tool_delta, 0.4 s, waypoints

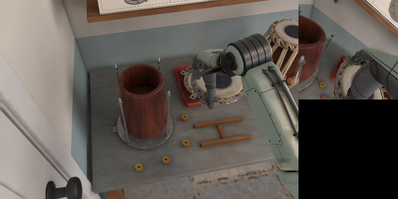R 151 559 485, -1 100 1, -13 -1 99, 115, tips 19 -20 143, 27 124 146, 5 135 144, -16 140 136. Base. Camera 795, -2 79 61, 100 3 0

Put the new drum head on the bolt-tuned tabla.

R574521443501499499500t496538506i502480503m499483502r500490504 B500500500
